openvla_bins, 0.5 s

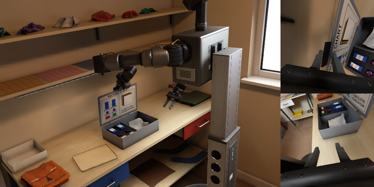R 203 99 2001, -56 77 -29, -68 -23 70, 50. L -151 -41 1858, -41 47 79, 48 84 -25, 29. Base. Camera 1746, -7 -93 -36

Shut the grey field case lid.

128 128 128 128 128 128 116 167 150 94 127 154 137 59 128 128 128
